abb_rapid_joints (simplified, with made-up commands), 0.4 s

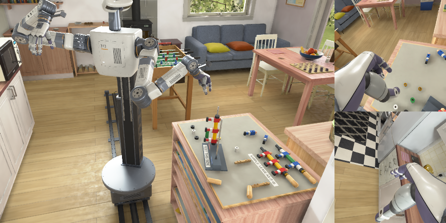R joints 116 73 -63 133 -81 104 -119, 360 -269 556, 0 0 -100, 100 0 0, 96, tips 15 -12 123, 21 106 124, 4 106 125, -13 107 122, -28 104 102. L joints 55 -1 77 135 -76 -82 41, 148 592 317, 16 33 -93, 94 -35 3, 26, tips 15 -18 124, 15 -75 126, 7 -44 74, -10 -40 66, -21 -39 59. Torso joints 843. Base. Camera 1513 602 932, -86 -16 -49, -19 98 2
T_ROB_R: MoveAbsJ [116.2,72.9,-62.8,133.2,-80.6,104.4,-119.3], v10, fine, tool0;
T_ROB_R: g_MoveTo 96.0;
T_ROB_R: Set_thumb [14.9,-12.0,123.1];
T_ROB_R: Set_index [21.1,105.7,124.2];
T_ROB_R: Set_middle [3.9,106.3,125.3];
T_ROB_R: Set_ring [-12.5,106.7,121.6];
T_ROB_R: Set_little [-28.1,104.4,102.2];
T_ROB_L: MoveAbsJ [55.3,-0.6,76.9,135.1,-76.3,-82.1,41.1], v10, fine, tool0;
T_ROB_L: g_MoveTo 26.2;
T_ROB_L: Set_thumb [14.9,-18.4,124.4];
T_ROB_L: Set_index [14.8,-75.2,125.8];
T_ROB_L: Set_middle [6.6,-44.0,73.8];
T_ROB_L: Set_ring [-9.9,-40.1,65.7];
T_ROB_L: Set_little [-21.5,-39.1,59.4];
Set_torso [842.7];
Set_base [0.0,0.0,0.0];

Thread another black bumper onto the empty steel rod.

T_ROB_R: MoveAbsJ [116.3,72.5,-62.8,133.2,-80.6,104.5,-118.9], v200, fine, tool0;
T_ROB_L: MoveAbsJ [55.3,-0.5,77.0,134.7,-76.2,-82.1,41.2], v200, fine, tool0;
T_ROB_L: g_MoveTo 26.5;
T_ROB_L: Set_thumb [15.0,-18.1,124.4];
T_ROB_L: Set_index [14.7,-75.3,125.8];
T_ROB_L: Set_middle [6.6,-43.5,73.3];
T_ROB_L: Set_ring [-10.0,-40.0,65.5];
T_ROB_L: Set_little [-21.2,-39.1,59.4];
Set_base [-1.6,-0.6,-7.4];
